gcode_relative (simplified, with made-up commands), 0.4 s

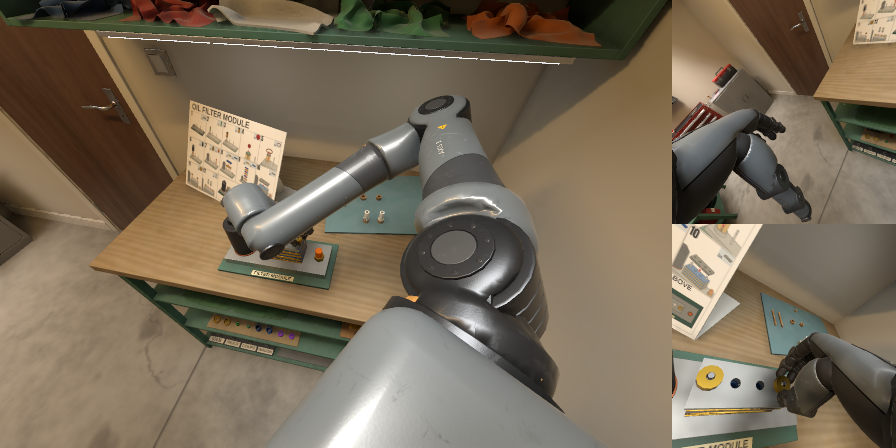R 455 -296 116, 0 0 -100, 7 -100 0, 14, tips 9 32 122, 25 62 123, 6 64 124, -13 42 58. L 542 272 254, 0 0 -100, -100 0 0, 96, tips 17 13 122, 29 -106 123, 6 -107 125, -18 -107 121. Base. Head -48 48. Camera 103 -58 624, 45 -50 -74, -74 -67 0

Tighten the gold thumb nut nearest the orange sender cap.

T1 G91 G1 X0.5 Y0.8 Z0.3 A0.0 B0.0 C0.0 S0.0
T1 M100 (thumb) -0.1 -8.0 6.1
T1 M100 (index) 0.1 3.4 1.3
T1 M100 (middle) 0.0 5.6 3.4
T1 M100 (ring) -0.2 1.0 -1.0
T2 G91 G1 X0.0 Y0.8 Z0.4
M100 (base) -0.1 0.0 0.0
